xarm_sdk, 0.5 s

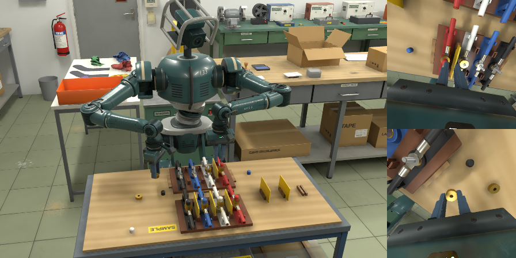R 438 -193 66, 0 0 -100, 89 -46 0, 25. L 438 74 120, 0 -2 -100, 1 -100 2, 14. Base. Camera 1752 -230 903, -89 13 -44, 15 99 0
right.set_servo_cartesian([438.3, -192.6, 66.4, -179.9, 0.2, 62.9])
right.set_gripper_position(196)
left.set_servo_cartesian([438.5, 74.3, 120.4, 179.1, -0.2, 0.6])
left.set_gripper_position(108)
base.move(0.0, 0.0, 0.0)

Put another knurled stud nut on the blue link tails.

right.set_servo_cartesian([435.5, -136.4, 104.2, -179.6, 0.0, 124.3])
right.set_gripper_position(131)
left.set_servo_cartesian([504.4, 183.8, 125.0, 179.1, -0.1, 0.6])
left.set_gripper_position(162)
